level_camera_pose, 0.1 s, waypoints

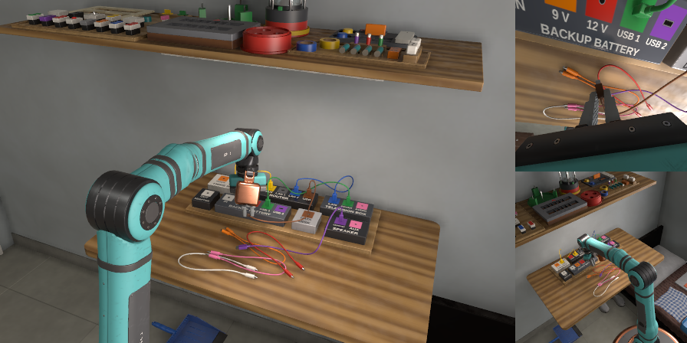R -25 774 1151, 2 97 -23, 100 0 10, 12. Base. Camera 864, 0 48 88, 100 -1 0
R494693538502597477600500510012 B500500500

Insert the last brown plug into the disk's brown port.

R497701544492592463598500478009 B500500499
